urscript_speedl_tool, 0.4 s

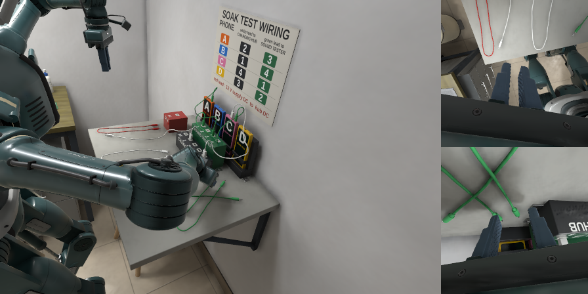R 32 566 647, 33 77 55, -86 0 52, 40. L -355 295 860, 8 100 0, 9 0 -100, 13. Base. Camera 606, 8 55 83, 99 -14 0

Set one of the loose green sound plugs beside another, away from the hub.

speedl(in_tool([-0.028, -0.003, 0.056, -0.07, 0.00, -0.09]), a=5) # right
rq_move(212) # right
speedl(in_tool([0.001, -0.001, 0.000, 0.00, 0.00, 0.00]), a=5) # left
rq_move(226) # left
set_base([0.000, 0.000, 0.000])
